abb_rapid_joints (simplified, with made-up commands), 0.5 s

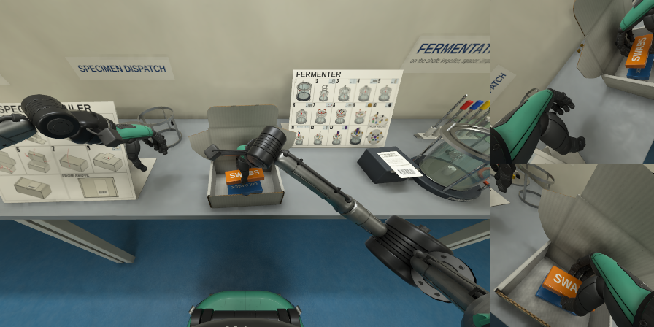R joints 45 21 -51 117 21 -93 53, 465 10 899, -3 10 -99, 99 15 -1, 41, tips 15 17 124, 21 72 125, 4 73 125, -12 74 122, -28 70 109. L joints 71 83 -65 122 77 -54 16, 476 270 955, 1 -1 -100, -91 42 -1, 60, tips 15 -9 124, 21 -84 125, 4 -85 126, -12 -85 122, -27 -84 111. Torso joints 246. Base. Head 0 40. Camera 138 0 1297, 68 0 -73, 0 -100 0
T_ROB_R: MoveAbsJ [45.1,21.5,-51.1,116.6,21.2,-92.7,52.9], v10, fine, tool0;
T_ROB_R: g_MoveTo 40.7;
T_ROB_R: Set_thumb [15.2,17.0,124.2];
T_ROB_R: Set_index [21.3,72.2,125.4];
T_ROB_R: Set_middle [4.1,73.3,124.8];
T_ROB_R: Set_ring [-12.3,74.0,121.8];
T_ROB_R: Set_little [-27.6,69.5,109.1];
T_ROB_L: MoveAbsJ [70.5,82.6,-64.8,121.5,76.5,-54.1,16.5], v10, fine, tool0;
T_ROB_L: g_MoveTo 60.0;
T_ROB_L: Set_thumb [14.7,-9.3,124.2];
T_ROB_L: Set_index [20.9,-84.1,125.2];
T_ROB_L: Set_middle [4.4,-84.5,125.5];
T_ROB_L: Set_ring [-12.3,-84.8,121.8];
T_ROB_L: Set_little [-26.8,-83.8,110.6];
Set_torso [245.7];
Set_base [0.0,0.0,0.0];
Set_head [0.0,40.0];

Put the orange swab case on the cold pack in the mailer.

T_ROB_R: MoveAbsJ [40.3,22.1,-51.8,114.5,17.4,-87.1,52.0], v80, fine, tool0;
T_ROB_R: g_MoveTo 25.7;
T_ROB_R: Set_thumb [15.2,29.2,122.3];
T_ROB_R: Set_index [21.1,64.6,124.1];
T_ROB_R: Set_middle [4.2,70.4,124.0];
T_ROB_R: Set_ring [-12.2,71.8,121.1];
T_ROB_R: Set_little [-27.6,69.1,109.0];
T_ROB_L: g_MoveTo 60.1;
T_ROB_L: Set_thumb [14.8,-9.0,124.2];
T_ROB_L: Set_index [20.9,-84.3,125.2];
T_ROB_L: Set_middle [4.4,-84.7,125.6];
T_ROB_L: Set_ring [-12.3,-85.2,121.9];
T_ROB_L: Set_little [-27.2,-87.5,109.2];
